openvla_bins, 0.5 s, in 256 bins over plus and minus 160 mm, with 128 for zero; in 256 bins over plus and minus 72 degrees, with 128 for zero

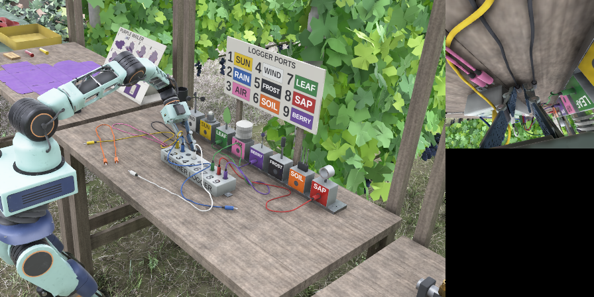R -129 -3 1968, 37 91 -18, 81 -23 54, 20. Base. Camera 922, 5 -89 -45

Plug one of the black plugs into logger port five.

128 128 128 128 128 128 2 128 128 128
